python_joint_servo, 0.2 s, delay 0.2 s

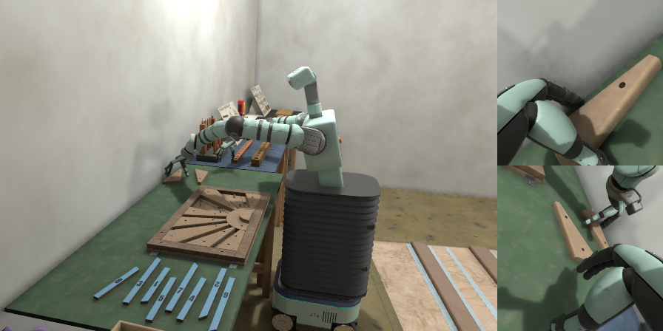R joints 76 49 -53 112 81 -83 59, 541 -51 65, 1 0 -100, 76 65 0, 64, tips 12 1 104, 18 78 105, 3 78 105. L joints 113 33 -120 57 100 -46 81, 742 133 21, 0 0 -100, -99 -16 0, 81, tips 13 10 103, 18 -87 105, 3 -89 105. Torso joints 145. Base. Camera 78 1668 638, 18 -93 -32, -98 -21 4
right.servo_j([1.323, 0.861, -0.926, 1.947, 1.415, -1.447, 1.027])
right.gripper.move(0.064)
right.move_thumb(0.012, 0.001, 0.104)
right.move_index(0.018, 0.078, 0.105)
right.move_middle(0.003, 0.078, 0.105)
left.servo_j([1.970, 0.575, -2.099, 0.995, 1.742, -0.811, 1.418])
left.gripper.move(0.081)
left.move_thumb(0.013, 0.010, 0.103)
left.move_index(0.018, -0.087, 0.105)
left.move_middle(0.003, -0.089, 0.105)
torso.move(0.145)
base.move(0.000, 0.000, 0.000)

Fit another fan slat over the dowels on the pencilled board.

left.servo_j([1.950, 0.562, -2.102, 0.981, 1.719, -0.794, 1.429])
left.gripper.move(0.061)
left.move_thumb(0.013, -0.004, 0.104)
left.move_index(0.017, -0.085, 0.106)
left.move_middle(0.003, -0.071, 0.105)
